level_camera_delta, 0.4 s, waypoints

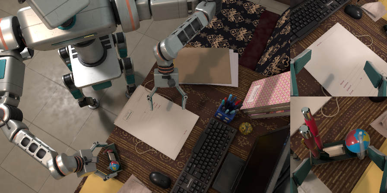R -254 1152 165, 53 82 21, 35 0 -94, 132. L 16 1032 369, 1 80 -60, -100 1 -1, 128. Camera 1169, -7 92 38, 100 8 0

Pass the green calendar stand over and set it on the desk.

R500501500500500499512 L559496520494460498496
